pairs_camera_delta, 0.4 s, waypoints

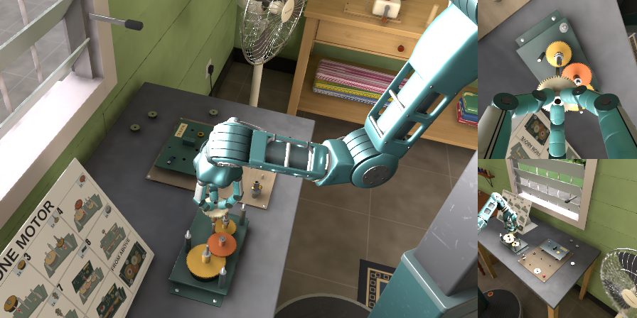R -49 91 963, -9 71 70, 25 69 -67, 9, tips 0 -12 151, 11 6 151, -11 6 151. Base. Camera 892, 9 -71 -70

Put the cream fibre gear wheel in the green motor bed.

position x=+0 y=+5 z=+5 rotation rx=-0.5 ry=-0.1 rz=+0.4 grip=-9 thumb thumb_x=+0 thumb_y=+11 thumb_z=-5 index index_x=-16 index_y=-9 index_z=-10 middle middle_x=+15 middle_y=-8 middle_z=-9 | base forward=+0 left=+0 turn_left=+0.0
